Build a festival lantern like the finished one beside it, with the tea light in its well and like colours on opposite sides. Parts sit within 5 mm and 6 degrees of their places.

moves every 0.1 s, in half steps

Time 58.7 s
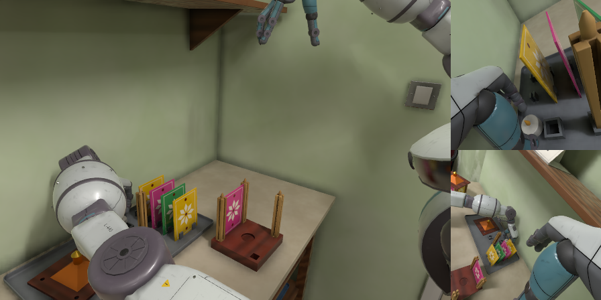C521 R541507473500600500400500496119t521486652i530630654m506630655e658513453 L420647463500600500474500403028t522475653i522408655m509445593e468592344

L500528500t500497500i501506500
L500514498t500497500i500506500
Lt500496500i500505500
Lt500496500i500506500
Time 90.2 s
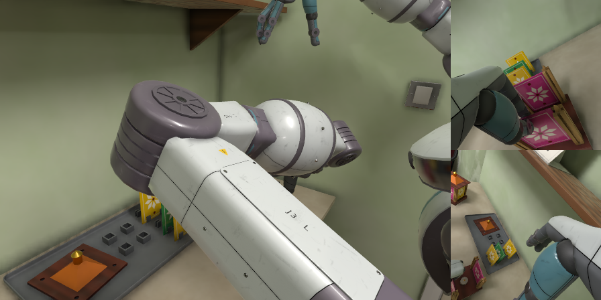C521 R541507473500600500400500496119t521486652i530630654m506630655e658513453 L534613432490599505591511459000t521451653i525434655m509445578e480536345

L500520500e493522506
L500514500e491528506
Le493522504
hold
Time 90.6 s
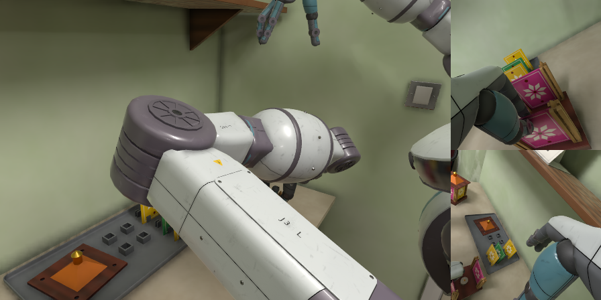C521 R542507473500600500400500496119t521486652i530630654m506630655e658513453 L534616432490599505591511459000t521451653i525434655m509445578e479541346

hold
hold
L500500500
hold
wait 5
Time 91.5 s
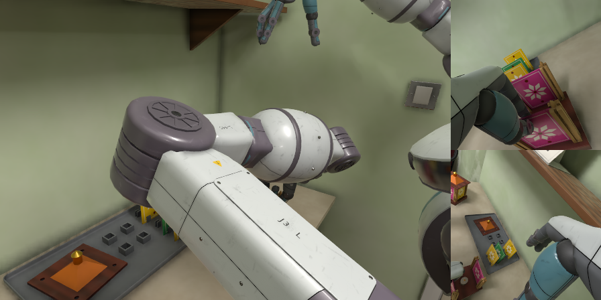C521 R542507473500600500400500496119t521486652i530630654m506630655e658513453 L534616432490599505591511459000t521452653i525434655m509445578e479541346

hold
Lt502492498i502509497
L500502500t500498499i500503499
L500504500t500501500i500499500
hold
Li500499500
Lt500501500i500499500
Lt500504500i499497500
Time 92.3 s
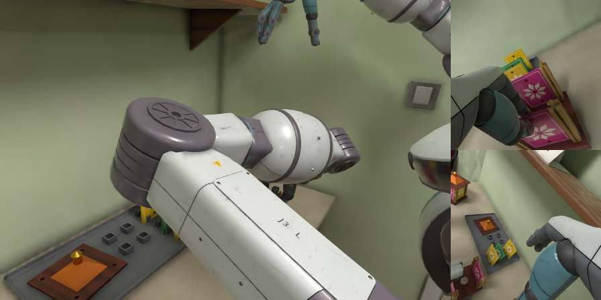C521 R541507473500600500400500496119t521486652i530630654m506630655e658513453 L534616432490599505591511459000t521453653i525431655m509445578e479541346

Lt500509500i498491499m500501505
Lt500510500i498489499m500501508
Lt500507500i499492500m500501505
Lm500500508
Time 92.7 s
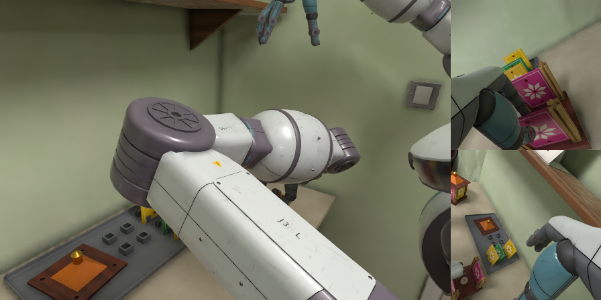C521 R542507473500600500400500496119t521486652i530630654m506630655e658513453 L534616432490599505591511459009t521463653i523421654m509446585e479541346

hold
Lm499500506
hold
L500494500
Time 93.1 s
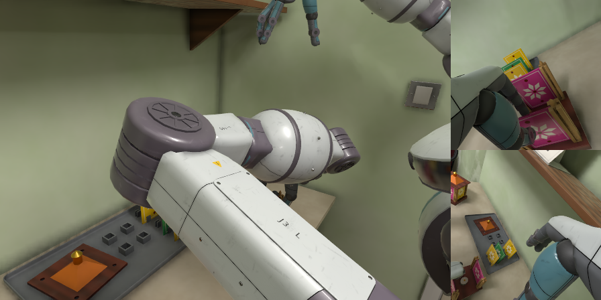C521 R542507473500600500400500496119t521486652i530630654m506630655e658513453 L534616432490599505591511459011t521464653i523420655m508446592e479541346

L500474500
L500452500
L498436500
L491432504e504462481
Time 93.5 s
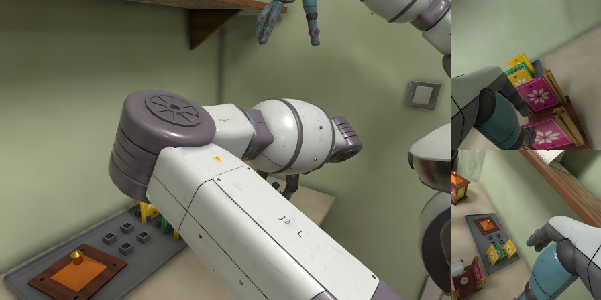C521 R541507473500600500400500496119t521486652i530630654m506630655e658513453 L534608432490599505591511459011t521464653i523420655m508446592e479538344

L466444515498500500500
L440460527
L416478538500500498500
L403492545500500498500e474512475
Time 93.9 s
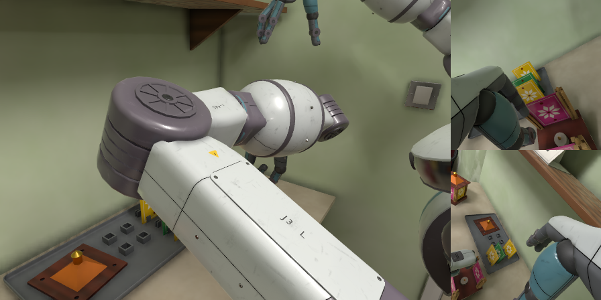C521 R542507473500600500400500496119t521486652i530630654m506630655e658513453 L523599437490599504591510459011t521464653i523420655m508446592e476535339

L397498546500500498500e475516477
L399498547e478516480
L399500547e481518486
L399500547500500500500e486516491
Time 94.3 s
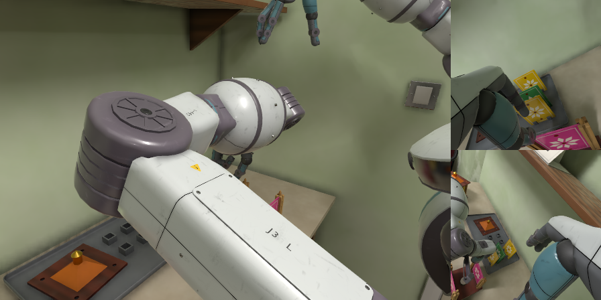C521 R542507473500600500400500496119t521486652i530630654m506630655e658513453 L502598447492600503591509459011t521464653i523420655m508446592e472538335

L399502545500500498500e486520493
L397502546e489520498
L397502546e493522504
L399500547502498500500e498520509
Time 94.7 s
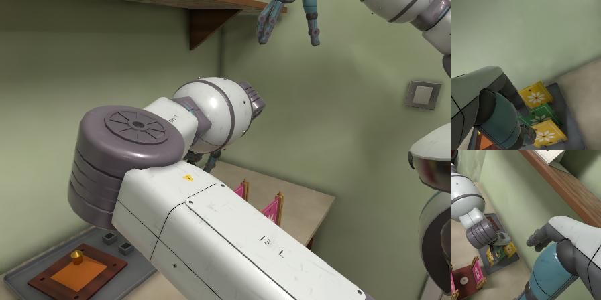C521 R541507473500600500400500496119t521486652i530630654m506630655e658513453 L481598457493600502591507459011t521464653i523420655m508446592e470542335

L399500547e501522514
L399500547500500500500e504524518
L399504547500500500500e509524525
L401506547e512526530
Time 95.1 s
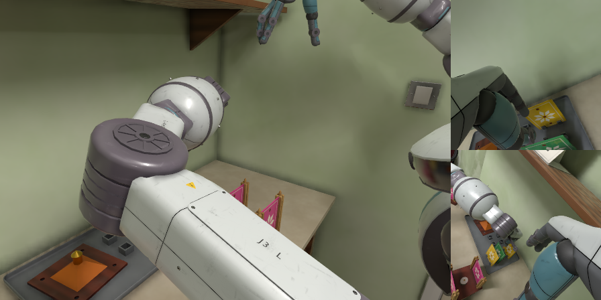C521 R542507473500600500400500496119t521486652i530630654m506630655e658513453 L460599466495600501591505460011t521464653i523420655m508446592e471547340

L409518543502500500500e511536534
L424534536e504558530
Re496506501 L450552523e498562521
L476562511500500502500e496550511
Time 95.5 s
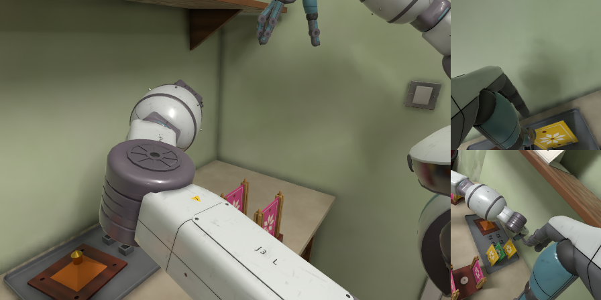C521 R542507473500600500400500496119t521486652i530630654m506630655e658514453 L444605473496600501591504460011t521464653i523420655m508446592e473557346

L493548506e495528505
L500534502e496518499
L502520500e498510498
hold
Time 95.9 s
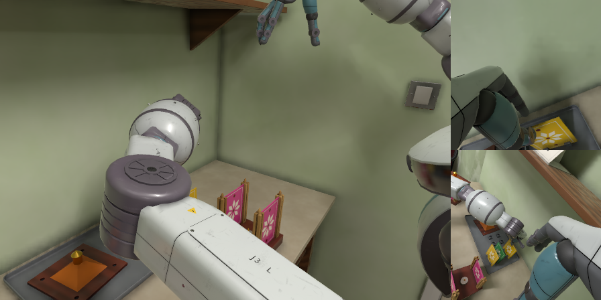C521 R542507473500600500400500496119t521486652i530630654m506630655e658513453 L443613474495600501591505460011t521464653i523420655m508446592e472562346

hold
hold
hold
hold
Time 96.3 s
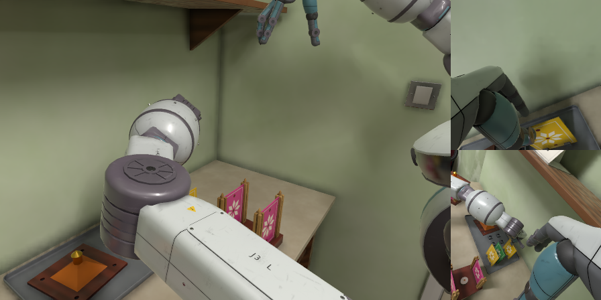C521 R541507473500600500400500496119t521486652i530630654m506630655e659512453 L443613474495600501591505460011t521464653i523420655m508446592e472562346

hold
L500498500
hold
hold
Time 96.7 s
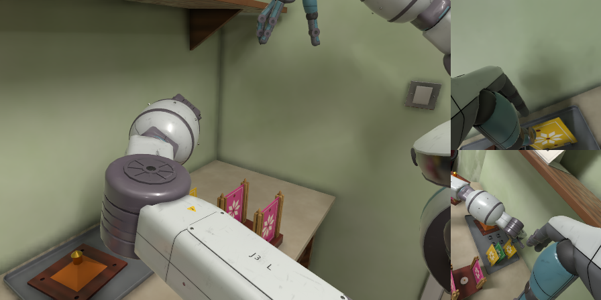C521 R542507473500600500400500496119t521486652i530630654m506630655e658512453 L443612474495600501591505460011t521464653i523420655m508446592e472562346

L500502500t500501500
L500514500t500498500i500503500
L500528500500500498500t500496500i500505500
L500538500
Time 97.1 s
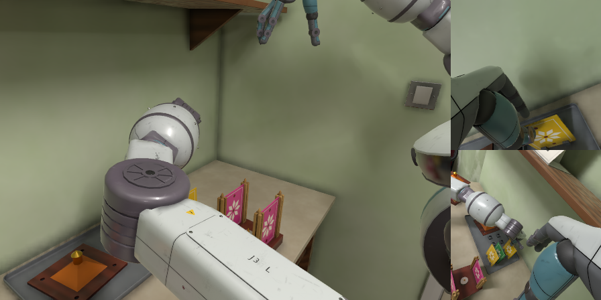C521 R542507473500600500400500496119t521486652i530630654m506630655e659512453 L443616474496600501591504460007t521462653i524424655m508446592e472563346

L498538502t500497500i500505500
L500532500t500497500i500505500
L502522500i501505500
L500510500t500497501i501505500e498514500
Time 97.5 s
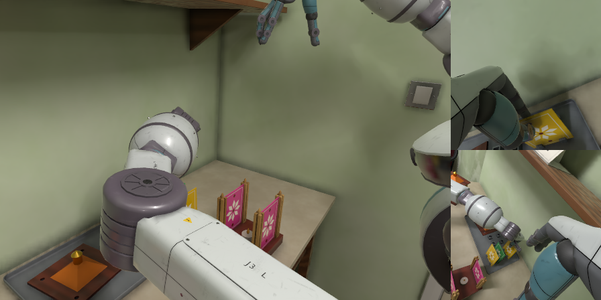C521 R541507473500600500400500496119t521486652i530630654m506630655e659512453 L443622474496600501591504460000t521458653i524429655m508446592e471567346

Lt500497500i501505500
Lt500496500i500505500
Lt500495500i500504500
hold
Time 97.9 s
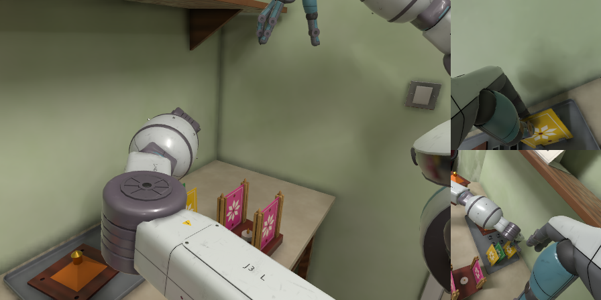C521 R542507473500600500400500496119t521486652i530630654m506630655e659512453 L443622474496600501591504460000t521454653i525434656m508446592e471568346

Lt500499500i501504499
Lt500494498i501508498m500500498
L502502500t501489496i502512496m501500496
Lt501487495i502513495
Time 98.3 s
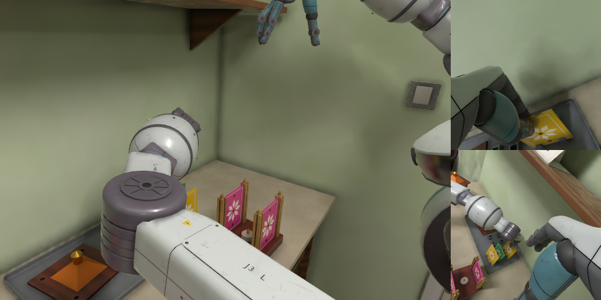C521 R541507473500600500400500496119t521486652i530630654m506630655e659512453 L444622474496600501591504460000t521454653i525436655m509446589e471568346

Lt501487496i502514495m500500496
Lm500500496
Lt502487496m500500496
L500486500m500500496
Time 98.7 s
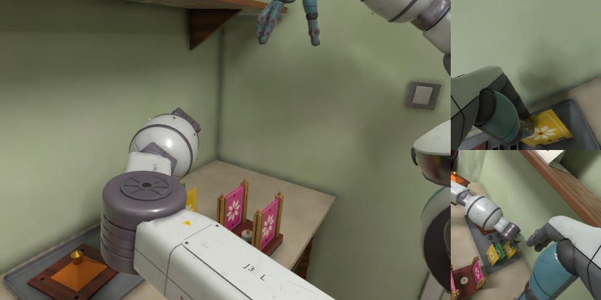C521 R542507473500600500400500496119t521486652i530630654m506630655e659512453 L444622474496600501591504460000t521454653i525436655m509446585e471568346

L500464500
L502434502m500500496
L508408509e518452509
Re504496499 L513392516e529444523
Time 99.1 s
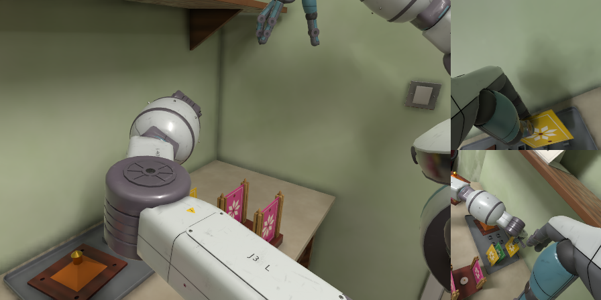C521 R541506473500600500400500496119t521486652i530630654m506630655e659512453 L444607475496600501591504460000t521454653i525436655m509446580e472563347

L517388523m500499498e539446531
L521400524e543450532
L521406522
L529426510500506502500
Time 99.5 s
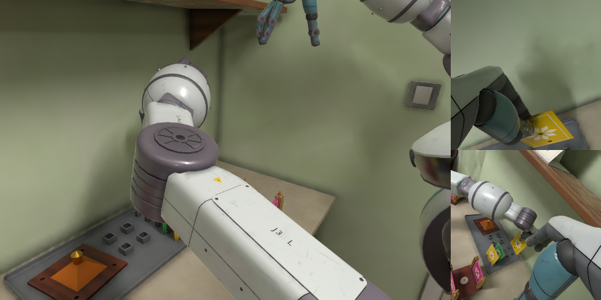C521 R542507473500600500400500496119t521486652i530630654m506630655e658513453 L449587480496600501591504459000t521454653i525436655m509445579e481552353

L540448496500518502500
L549468482501528504500
L560478475501534506500
L567484470499538506500e458486445
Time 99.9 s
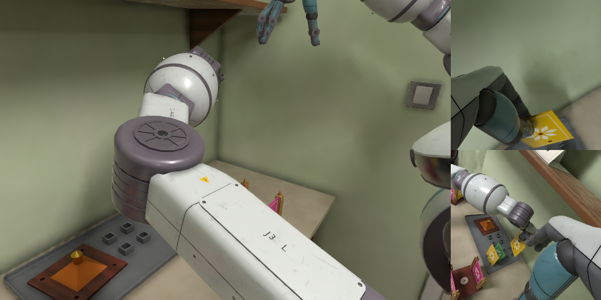C521 R541507473500600500400500496119t521486652i530630654m506630655e658512453 L460580476492600502581507441000t521454653i525436655m509445579e476548347

L571484469499540504500e463486448
L573482469499540504500e465494448
L573486467501540504500e468496455
L573484467501540504500
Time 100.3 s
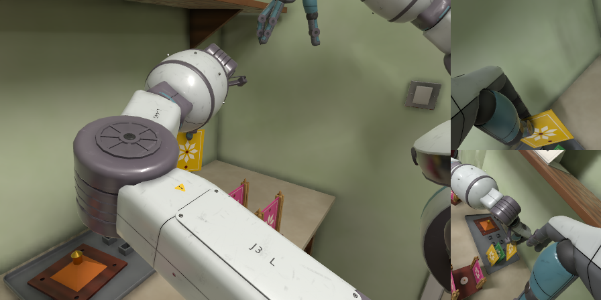C521 R542507473500600500400500496119t521486652i530630654m506630655e659512453 L475576470489599505561511421000t521454653i525436655m509445579e469545337

L571486467499538504500
L571484469499538504500
L572488471498540502500e481502469
L574488471498540502500
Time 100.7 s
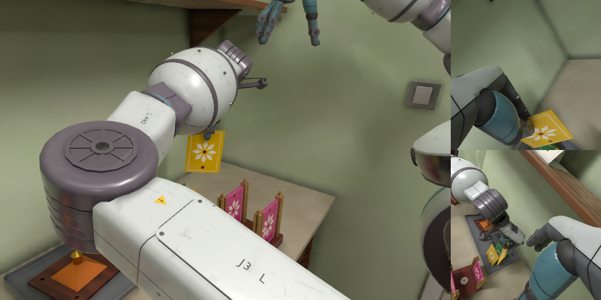C521 R542507473500600500400500496119t521486652i530630654m506630655e659512453 L490573464487599508536512407000t521454653i525436655m509445579e465545330

L574490472499540504500
L576496474499540504500
L577500478501540504500e490514490
L577504478501540504500e492510491
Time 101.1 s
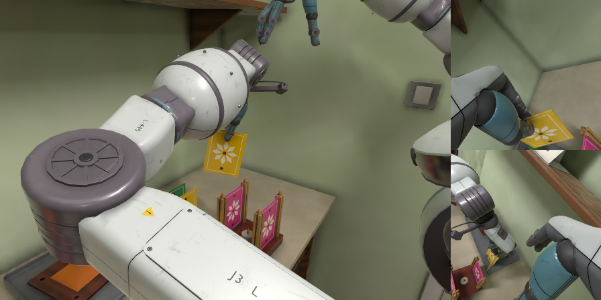C521 R541507473500600500400500496119t521486652i530630654m506630655e659512453 L505572459485598513508514401000t521454653i525436655m509445579e463547327

L578504480499538504500
L578504480499538504500
L579504479499540504500
L576504480499540504500e500516508
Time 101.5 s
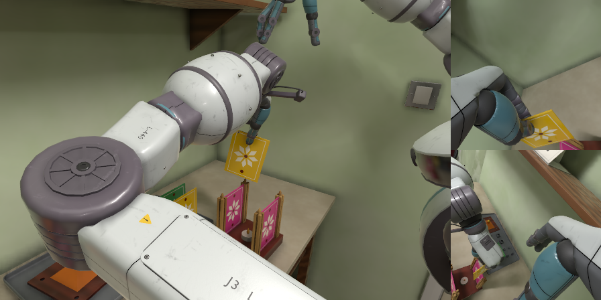C521 R542507473500600500400500496119t521486652i530630654m506630655e659512453 L522573454485597516480513403000t521454653i525436655m509445579e462549327

L574502481499538504500t503486496i502512496m500499500e502510510
L564504483498534502500e502514512
L549506488500528502500e502512510
L531514492500518502500e500518508
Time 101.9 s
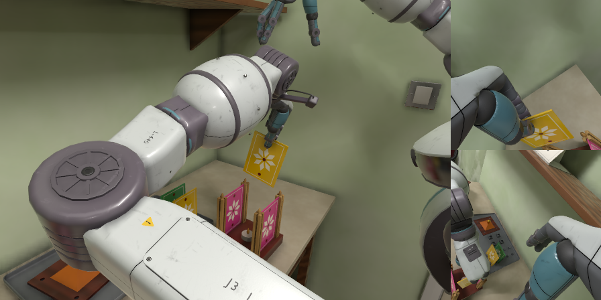C521 R542507473500600500400500496119t521486652i530630654m506630655e658512453 L534574451486597520458513410000t522454653i525436655m509444579e463552329

L518518496e499512504
L508520498
L504510499
L502504498500500498500
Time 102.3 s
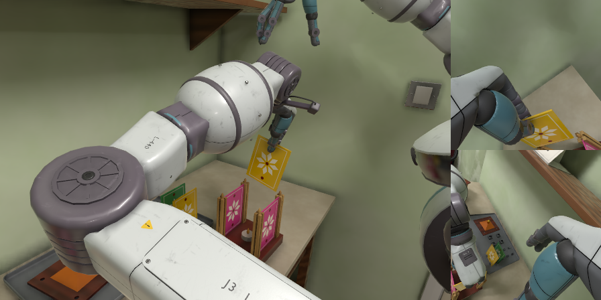C521 R541507473500600500400500496119t521486652i530630654m506630655e659512453 L535576451486597520457512411000t522453653i525436655m509444579e463553330

L500500500
hold
L500502500
L500508500
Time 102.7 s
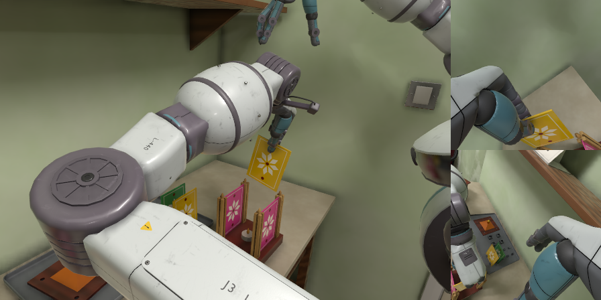C521 R541507473500600500400500496119t521486652i530630654m506630655e659512453 L535577451487597520457513411000t522453653i525436655m509444579e462554330

L500510500
L502512500
L504508499498498498500
L504506497
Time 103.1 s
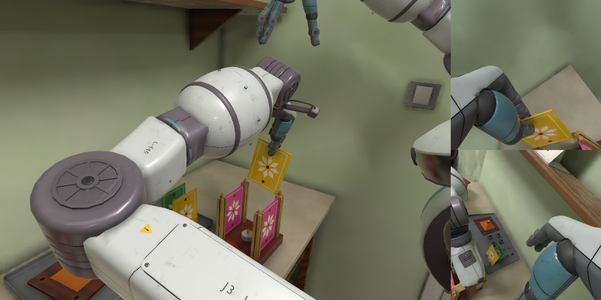C521 R541507473500600500400500496119t521486652i530630654m506630655e659512453 L536579451487597519457512410000t522453653i525436655m509444579e462555330

L500504498497500496500
L491504498497500495500
L487502499494500493500
L492502500492500489500
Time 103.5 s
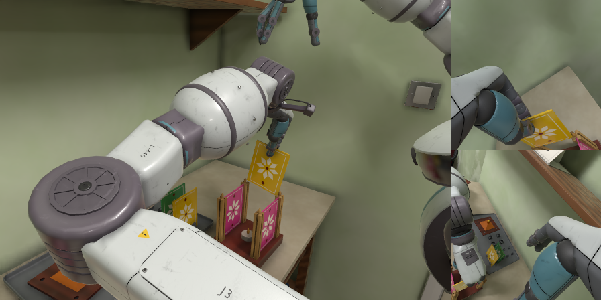C521 R541507473500600500400500496119t521486652i530630654m506630655e659512453 L535580450491598516458511410000t522454653i525436655m509444579e462557330

L496506503492500489500
L493506506492500489500
L491506508494500491500
L489504508494500491500
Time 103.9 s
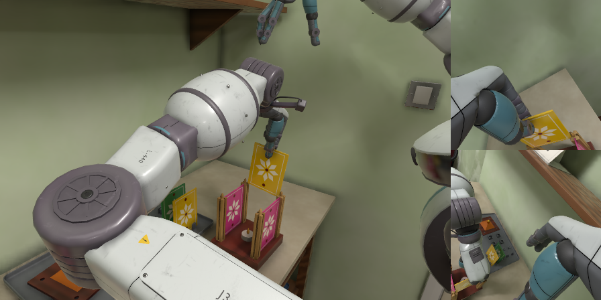C521 R542507473500600500400500496119t521486652i530630654m506630655e659512453 L534581451499599511459509409000t522453653i525436655m509444579e462560331

L489504506494500493500
L489504506497500495500
L489504508497500496500e500504502
L489502508497500496500e500500500
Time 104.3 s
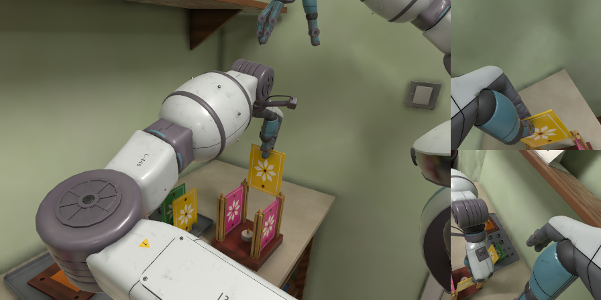C521 R541507473500600500400500496119t521486652i530630654m506630655e659512453 L531582453503600508459508409000t522453653i525436655m509444579e462562332

L491502508
L495504507
L502504508
L503506505
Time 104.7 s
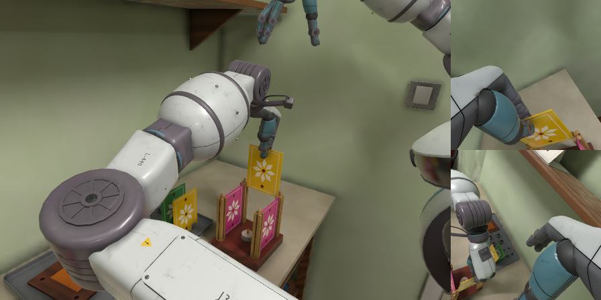C521 R541507473500600500400500496119t521486652i530630654m506630655e658512453 L531582454503600508459508409000t522453653i525436655m509444579e462562332

L500510500
L498510498
hold
hold
hold
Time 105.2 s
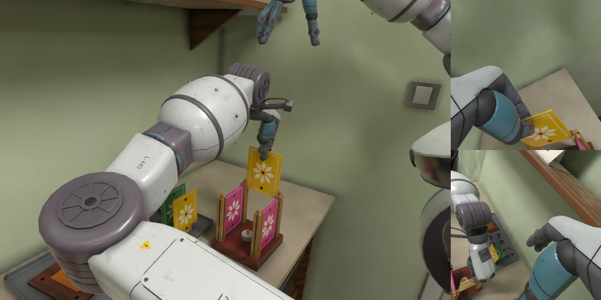C521 R541507473500600500400500496119t521486652i530630654m506630655e658512453 L530584454503600508459508409000t522453653i525436655m509444579e462563332

L500518500
L500540498
L500564498t504485495i502511496
L498574500e493536495
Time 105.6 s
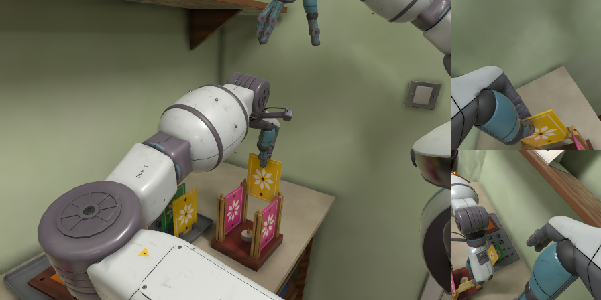C521 R542507473500600500400500496119t521486652i530630654m506630655e658512453 L531591454503600508459508409000t522454653i525436655m509444579e461568332

L498580500e493538493
L500578500e492540491
L500572500e495542497
L500562500498500500500e498534498
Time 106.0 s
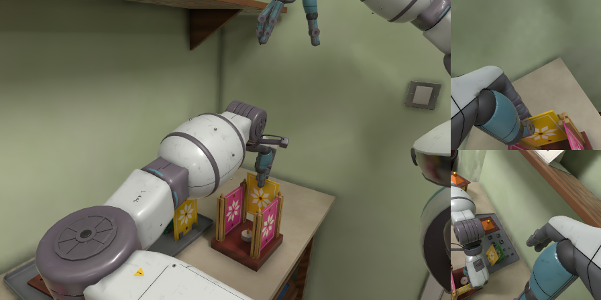C521 R542507473500600500400500496119t521486652i530630654m506630655e659512453 L531607454503600508459508409000t522454653i526437655m509444579e460576331

L500544500e497524496
L502532498e497516495
L500520498e497510495
L500512500
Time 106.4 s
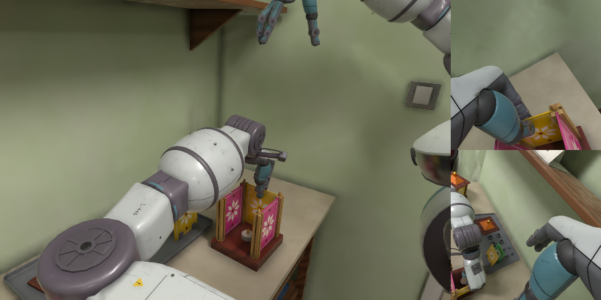C521 R541507473500600500400500496119t521486652i530630654m506630655e659512453 L531614454503600507459508409000t522454653i526437655m509444579e459580330

hold
L500502500
L500502500
hold
Lt503488496i501507498
Lt501496499i500502500
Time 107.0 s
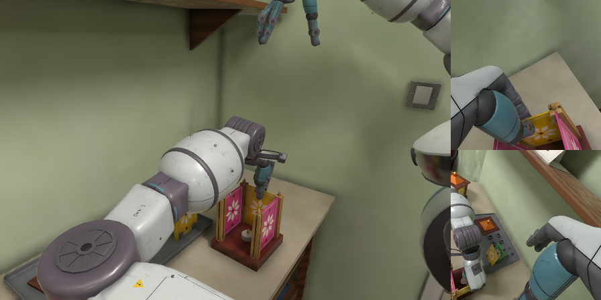C521 R542507473500600500400500496119t521486652i530630654m506630655e659512453 L531615454503600507459508409000t522454653i525437655m509444579e459580330

Lt500501500i500499500
L500500500
Li500499500
Lt501500500
Lt501502499i499495501
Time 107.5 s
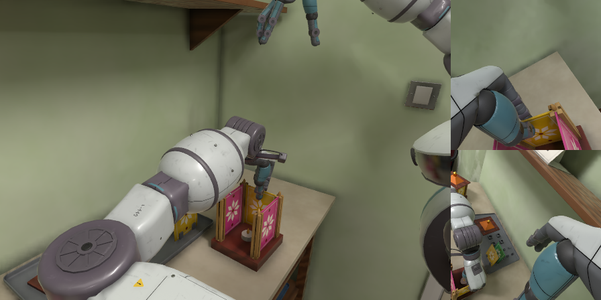C521 R542507473500600500400500496119t521486652i530630654m506630655e659512453 L531615454503600507459508409000t521457654i526437655m509444579e459580330

Lt500506499i498489501m500501504
Lt500510500i497483501m500502508
Lt500510500i497479500m500502509
Lt500505500i499491499m500502505
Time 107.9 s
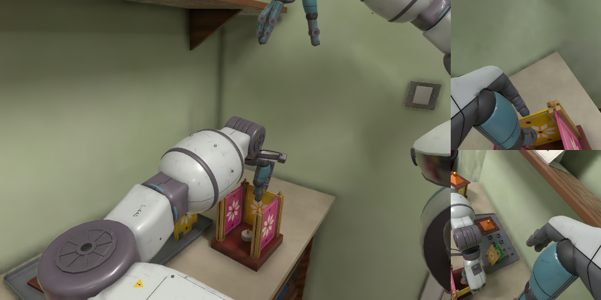C521 R541507473500600500400500496119t521486652i530630654m506630655e659512453 L531615454503600507459507409015t522467653i523418656m509446587e459580330

Lt500501500i500499499m500501504
Lt500498500m500500503
Lt500497500i500502500m500500503
L500496500t500497500m500499502
